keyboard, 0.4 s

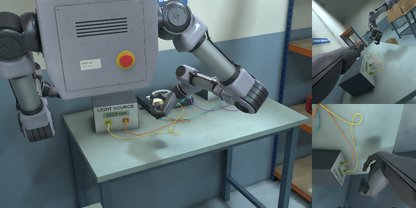R -49 627 1410, -95 8 31, -1 96 -29, 11, tips 16 28 108, 22 64 110, 5 44 74, -11 40 66, -27 38 59. L -350 625 1409, 40 90 16, -85 43 -31, 29, tips 56 -104 74, 30 -143 97, 5 -154 102, -20 -145 98, -44 -122 85. Base. Camera 789, -1 40 92, 100 3 0

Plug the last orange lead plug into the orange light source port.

R> w2 L> x1
